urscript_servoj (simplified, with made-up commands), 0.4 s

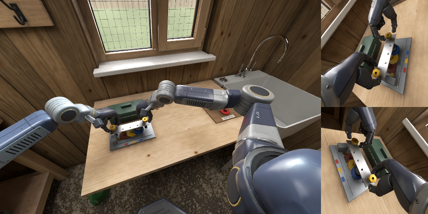R joints 41 88 -88 102 72 -59 29, 504 -71 90, 0 -1 -100, 80 60 -1, 34, tips 14 23 124, 24 72 125, 6 72 125, -10 40 61, -21 40 56. L joints 45 84 -85 100 79 -60 10, 506 94 89, -1 1 -100, -70 71 1, 36, tips 14 -21 124, 24 -72 126, 6 -72 125, -10 -40 62, -21 -39 55. Torso joints 518. Base. Head -18 43. Camera 112 -26 544, 69 -23 -69, -31 -95 0
right: servoj([0.7162, 1.5391, -1.5443, 1.7828, 1.2507, -1.0274, 0.5009])
right: rq_move(164)
right: set_thumb([0.014, 0.023, 0.124])
right: set_index([0.024, 0.072, 0.125])
right: set_middle([0.006, 0.072, 0.125])
right: set_ring([-0.010, 0.040, 0.061])
right: set_little([-0.021, 0.040, 0.056])
left: servoj([0.7923, 1.4676, -1.4843, 1.7390, 1.3811, -1.0419, 0.1694])
left: rq_move(159)
left: set_thumb([0.014, -0.021, 0.124])
left: set_index([0.024, -0.072, 0.126])
left: set_middle([0.006, -0.072, 0.125])
left: set_ring([-0.010, -0.040, 0.062])
left: set_little([-0.021, -0.039, 0.055])
set_torso([0.518])
set_base([0.000, 0.000, 0.0000])
set_head([-0.3178, 0.7588])

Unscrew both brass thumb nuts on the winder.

right: servoj([0.5107, 1.5638, -1.5703, 1.8269, 0.9297, -1.4571, 1.4167])
right: rq_move(163)
right: set_thumb([0.015, 0.022, 0.124])
right: set_index([0.024, 0.073, 0.125])
right: set_middle([0.006, 0.072, 0.124])
right: set_ring([-0.010, 0.040, 0.066])
right: set_little([-0.021, 0.040, 0.058])
left: servoj([0.6842, 1.3943, -1.3688, 1.4117, 1.8264, -1.2906, -0.8300])
left: set_index([0.024, -0.071, 0.126])
left: set_ring([-0.010, -0.040, 0.064])
left: set_little([-0.021, -0.038, 0.058])
set_torso([0.519])
set_base([0.000, 0.000, 0.0004])
